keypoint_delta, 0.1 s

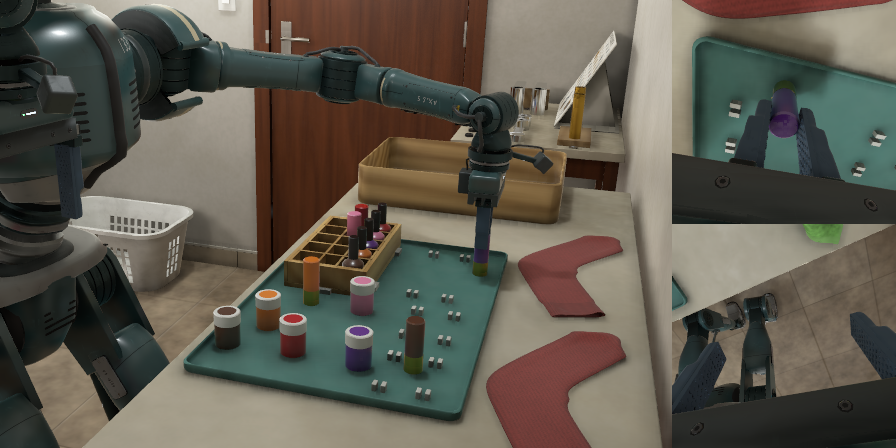R -289 251 695, 0 100 0, -46 0 -89, 110. L 250 451 1212, 0 100 1, -30 1 -96, 23. Base. Camera 520, 1 33 94, 100 -2 0

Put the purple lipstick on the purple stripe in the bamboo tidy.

R500500500 L499480500503500506499500494
